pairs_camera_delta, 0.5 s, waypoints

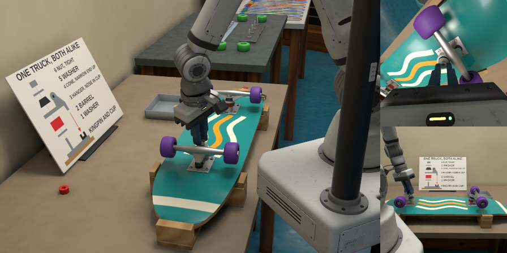R 26 29 1173, 9 77 64, -70 50 -50, 13. Base. Camera 1489, -3 -90 -43

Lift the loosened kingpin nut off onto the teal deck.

position x=+1 y=-13 z=-7 rotation rx=-0.6 ry=+2.8 rz=+2.1 grip=-4 | base forward=+0 left=+0 turn_left=+0.0
